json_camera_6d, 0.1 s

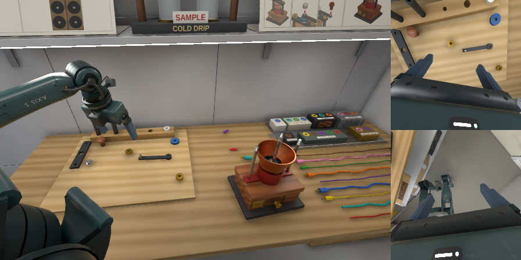R 394 169 68, 0 81 58, 82 33 -46, 110. L -248 8 599, 8 65 75, 95 17 -26, 104. Base. Head 35 35. Camera 1257, 0 -82 -58
{"right": {"position": [0.394, 0.169, 0.068], "rotation": [0.570, -0.476, 0.670, 0.822, 0.331, -0.464], "gripper": 0.110}, "left": {"position": [-0.248, 0.008, 0.599], "rotation": [0.299, -0.735, 0.608, 0.951, 0.174, -0.256], "gripper": 0.104}, "base": [0.000, 0.000, 0.000], "head": [0.604, 0.618]}

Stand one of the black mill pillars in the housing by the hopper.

{"right": {"position": [0.394, 0.169, 0.068], "rotation": [0.569, -0.477, 0.670, 0.822, 0.330, -0.464], "gripper": 0.110}, "left": {"position": [-0.304, -0.008, 0.631], "rotation": [0.299, -0.756, 0.582, 0.951, 0.183, -0.250], "gripper": 0.104}, "base": [0.000, 0.000, 0.000], "head": [0.603, 0.618]}
